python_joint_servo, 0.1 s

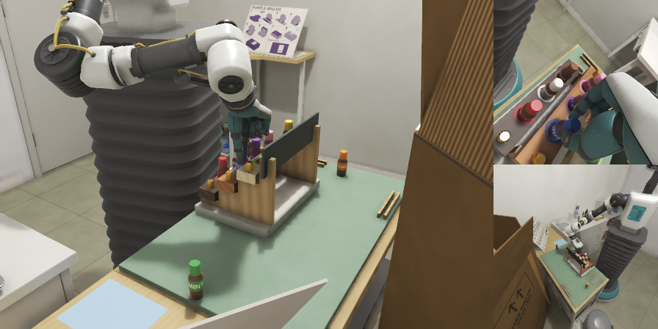R joints -1 45 110 82 -90 -70, 340 -310 154, 0 0 -100, 4 100 0, 7, tips 15 31 124, 16 60 126, 7 45 63, -10 42 56, -22 42 51. Torso joints 450. Base. Camera 586 -1083 513, -27 86 -43, 96 29 0
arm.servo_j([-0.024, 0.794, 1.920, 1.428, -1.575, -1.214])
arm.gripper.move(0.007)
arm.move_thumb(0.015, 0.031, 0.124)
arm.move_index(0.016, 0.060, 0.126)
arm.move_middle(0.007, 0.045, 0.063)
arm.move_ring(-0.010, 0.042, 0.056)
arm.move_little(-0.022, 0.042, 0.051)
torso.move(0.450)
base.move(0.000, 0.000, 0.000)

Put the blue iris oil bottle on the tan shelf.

arm.servo_j([-0.024, 0.793, 1.920, 1.427, -1.575, -1.215])
arm.move_thumb(0.015, 0.029, 0.124)
arm.move_index(0.016, 0.062, 0.126)
arm.move_ring(-0.010, 0.042, 0.057)
arm.move_little(-0.021, 0.042, 0.051)
